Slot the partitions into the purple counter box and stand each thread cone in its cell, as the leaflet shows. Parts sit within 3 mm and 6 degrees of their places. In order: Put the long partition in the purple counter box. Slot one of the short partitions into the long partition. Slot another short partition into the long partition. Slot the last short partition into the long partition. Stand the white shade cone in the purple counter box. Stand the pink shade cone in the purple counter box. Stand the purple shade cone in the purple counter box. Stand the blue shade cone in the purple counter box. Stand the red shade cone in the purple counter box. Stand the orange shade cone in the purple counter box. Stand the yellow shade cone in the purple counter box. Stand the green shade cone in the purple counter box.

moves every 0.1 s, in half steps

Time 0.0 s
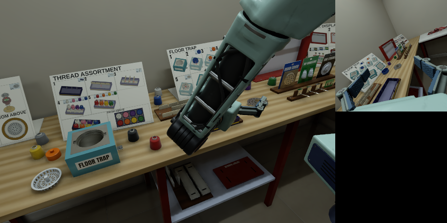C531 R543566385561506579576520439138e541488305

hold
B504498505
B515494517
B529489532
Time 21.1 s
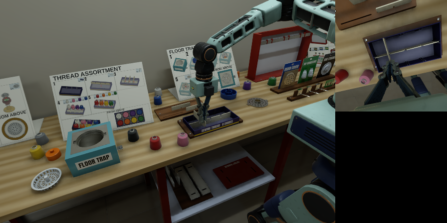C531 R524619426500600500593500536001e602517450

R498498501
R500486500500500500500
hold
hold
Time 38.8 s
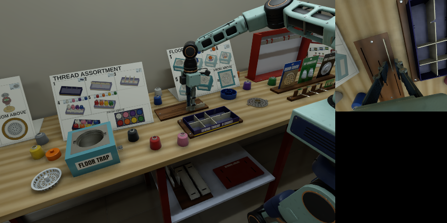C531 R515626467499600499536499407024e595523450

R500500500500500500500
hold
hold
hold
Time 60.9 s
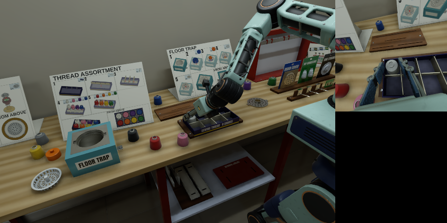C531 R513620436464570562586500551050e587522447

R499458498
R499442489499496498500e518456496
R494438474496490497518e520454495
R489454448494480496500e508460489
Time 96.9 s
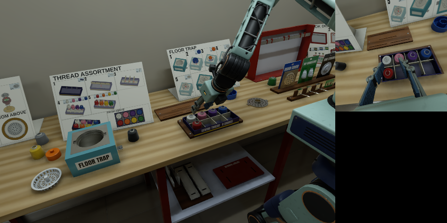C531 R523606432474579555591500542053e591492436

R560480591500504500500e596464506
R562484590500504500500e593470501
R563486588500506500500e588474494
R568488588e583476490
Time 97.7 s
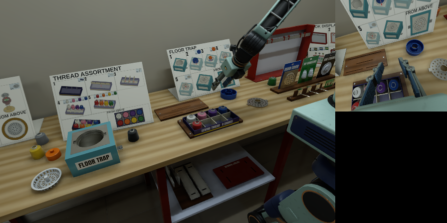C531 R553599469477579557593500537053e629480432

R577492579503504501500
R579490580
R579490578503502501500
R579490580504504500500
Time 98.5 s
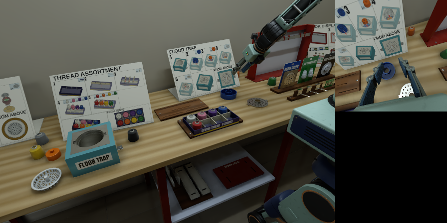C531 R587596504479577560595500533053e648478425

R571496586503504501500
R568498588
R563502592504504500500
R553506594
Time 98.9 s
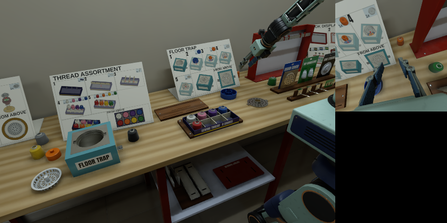C531 R600596521480576561595500531053e648480427

R540516600502504499500
R524520604502504499500
R508524598503504501500
R499526591
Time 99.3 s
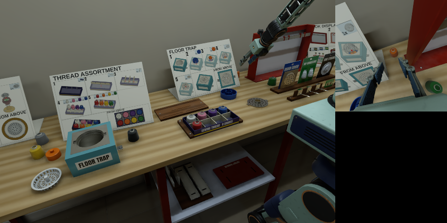C531 R608600545480575563596501529053e632487438

R490528582502504499500
R485530571
R486534555
R491534542
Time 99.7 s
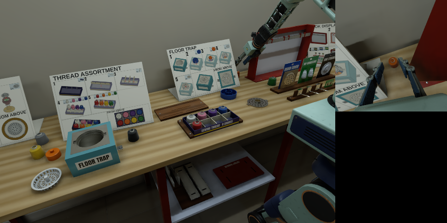C531 R606606560481575563596500528053e616501446

R491526524
R494518511
R499510503502502499500
R500506500
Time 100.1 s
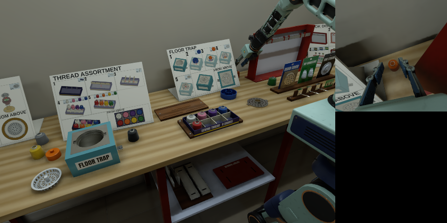C531 R605611564482575564596500527053e614506448

hold
hold
R500516504
R498530510501500502500
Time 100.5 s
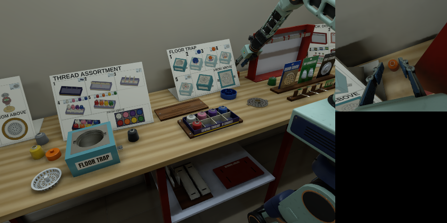C531 R605612564482575564596500527053e615507449

R498538514
R499536516
R499530512
R497524508
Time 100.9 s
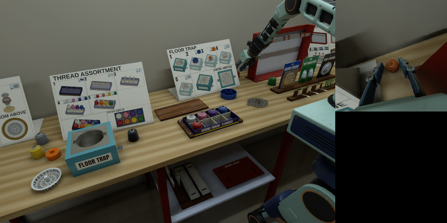C531 R605619567482575564596500527053e615515451

hold
R499502503
hold
R500502500500500500477
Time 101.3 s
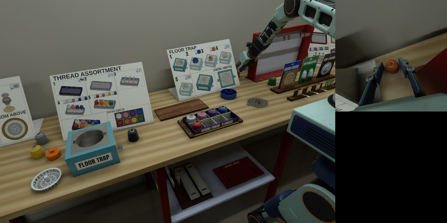C531 R605621568482574564596500527053e615517452

hold
hold
hold
hold
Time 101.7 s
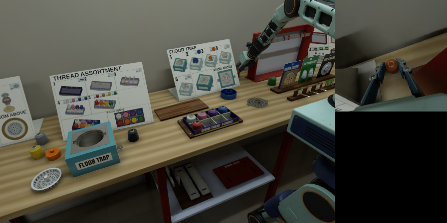C531 R604621568482574564596500527040e615517452

hold
hold
hold
R500476500
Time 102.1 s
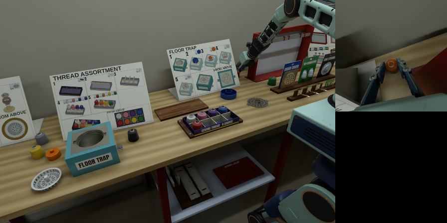C531 R605621568482574564596500527039e615517452

R501452497
R502432490500502500500
R502430481
R507432464500504500500
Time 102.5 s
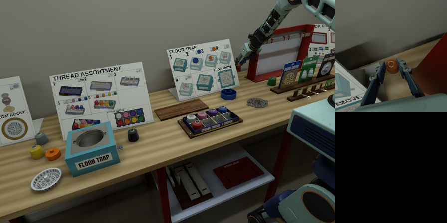C531 R605607565483574565597500526039e613506448

R511440444500508500500
R510452427500510500500
R506464413498510501500
R499476403496512500500e583434450
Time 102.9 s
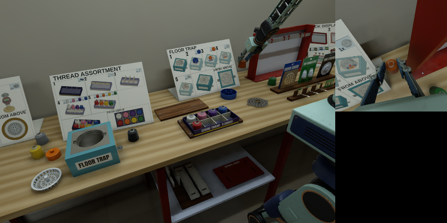C531 R607597548488574566598500518039e622488439

R492482398497512499500e579448452
R475488395498510501500e554458455
R460490395499510503500
R454498398498512501500
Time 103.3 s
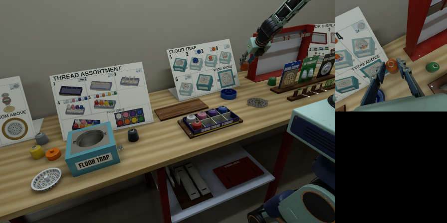C531 R600593526494574567600500509039e636478429

R450502402499512498500
R444504405497512499500
R439504407498512501500
R436506406498512501500
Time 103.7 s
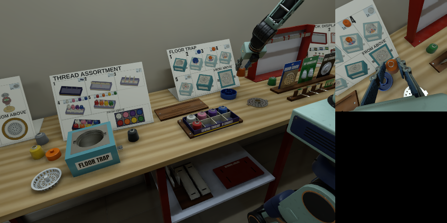C531 R588594505500574567600500500039e631473425

R437506408500512500500
R436506411499512498500
R431508409497512499500e447500505
R433508410498512501500
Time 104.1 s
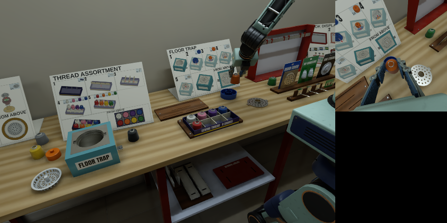C531 R574595485506574567600500492039e620471424

R434508412500512500500
R432508412500512500500
R432510412497512499500
R433510410497510499500e430524506
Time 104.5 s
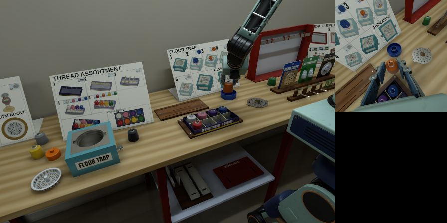C531 R560597466512574566599500483039e605473425

R433508410500510500500e427528505
R432510412500512500500e421530502
R432510412500512500500e417532497
R433512414500510500500e417536493
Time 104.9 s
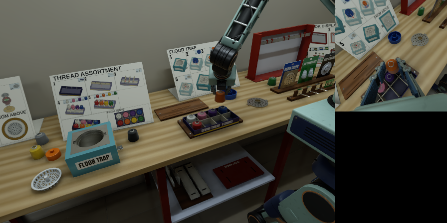C531 R545599447517574565597500475039e588480425

R433514414500510500500
R438520419498510501500
R445524424498510501500
R460532448
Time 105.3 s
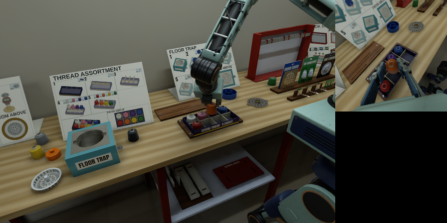C531 R532603430522574564595500467039e570489421

R477536469500502500500
R490530487e478530504
R496520497
hold
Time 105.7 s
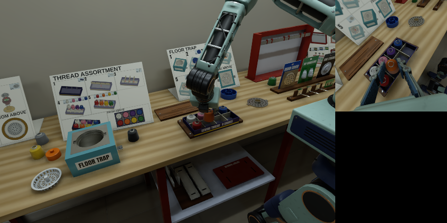C531 R530609427522574563594500467039e564495421

R500504500
hold
hold
hold
R498512501
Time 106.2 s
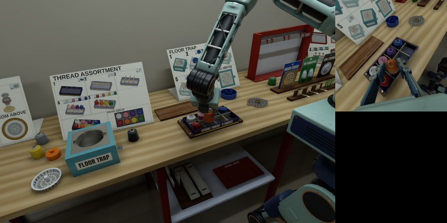C531 R530609427522574563594500467039e564496421

R497528499
R497538499
R499538498
R502532499
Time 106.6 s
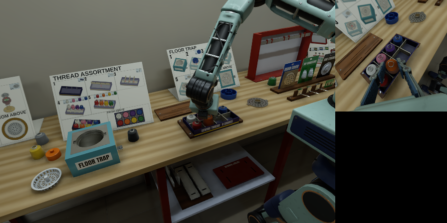C531 R530615427523574564594500467039e560501421

R500524500
R500514500
hold
hold
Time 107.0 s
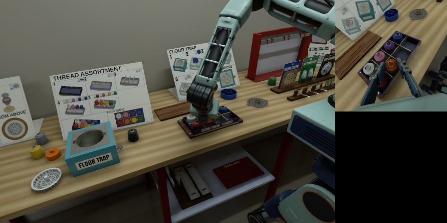C531 R530620427522574564594500467039e559503421

R500500500498500501511
hold
hold
hold
